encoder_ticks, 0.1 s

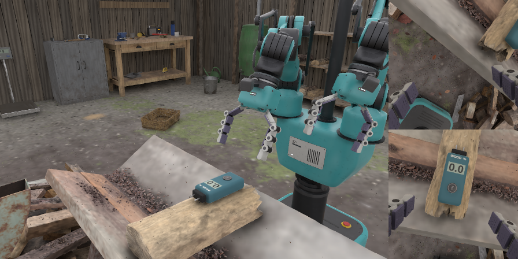R joints -31 49 93 -13 65 34, 746 190 977, 46 3 -89, 1 -100 -3, 116. L joints 20 9 110 11 69 30, 570 320 993, 40 -5 -91, 71 -62 35, 116. Torso joints 45. Camera 1217 619 1285, -57 -73 -37, -79 62 -1
1694,2608,3105,1895,2793,2431,116,2270,2148,3299,2178,2830,2384,116,45

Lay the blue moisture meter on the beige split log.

1688,2509,3120,1892,2796,2439,116,2270,2148,3299,2178,2830,2385,116,45
